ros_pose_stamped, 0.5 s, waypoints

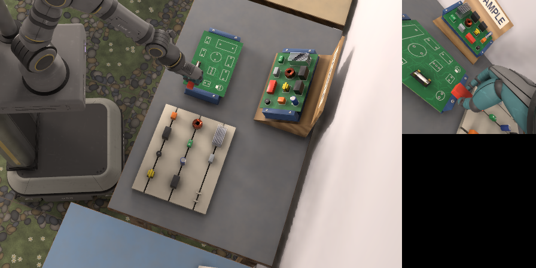R 523 -55 80, 0 0 -100, 91 -41 0, 7, tips 13 25 104, 13 53 105, 6 37 53. Base. Camera 437 -818 1687, 6 34 -94, 100 -6 4
pose: {position: {x: 0.5227, y: -0.0551, z: 0.0795}, orientation: {x: 0.841, y: 0.542, z: -0.001, w: 0.002}}
gripper: {position: 0.0072}
thumb: {thumb_x: 0.0128, thumb_y: 0.0253, thumb_z: 0.1043}
index: {index_x: 0.0127, index_y: 0.0531, index_z: 0.1054}
middle: {middle_x: 0.0056, middle_y: 0.0371, middle_z: 0.0535}
base: {forward: 0.0000, left: 0.0000, turn_left: 0.000}

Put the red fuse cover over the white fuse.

pose: {position: {x: 0.5454, y: 0.0195, z: 0.0612}, orientation: {x: 0.833, y: 0.553, z: 0.001, w: -0.002}}
gripper: {position: 0.0000}
thumb: {thumb_x: 0.0137, thumb_y: 0.0346, thumb_z: 0.1013}
index: {index_x: 0.0148, index_y: 0.0442, index_z: 0.1022}
middle: {middle_x: 0.0055, middle_y: 0.0371, middle_z: 0.0534}
base: {forward: 0.0001, left: 0.0001, turn_left: 0.000}
